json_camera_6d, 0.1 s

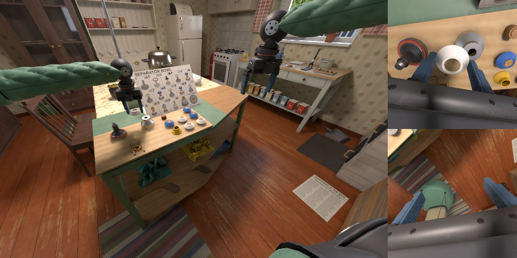R 264 -166 550, 0 79 62, 97 -14 18, 110. L -317 -98 697, 0 78 62, 97 -14 18, 59. Camera 1262, 0 -79 -62
{"right": {"position": [0.264, -0.166, 0.550], "rotation": [-0.226, -0.600, 0.768, 0.974, -0.137, 0.179], "gripper": 0.110}, "left": {"position": [-0.317, -0.098, 0.697], "rotation": [-0.227, -0.606, 0.763, 0.974, -0.140, 0.179], "gripper": 0.059}}

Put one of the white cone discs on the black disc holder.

{"right": {"position": [0.264, -0.166, 0.549], "rotation": [-0.227, -0.599, 0.768, 0.974, -0.139, 0.179], "gripper": 0.110}, "left": {"position": [-0.362, -0.076, 0.669], "rotation": [-0.226, -0.601, 0.766, 0.974, -0.138, 0.180], "gripper": 0.053}}
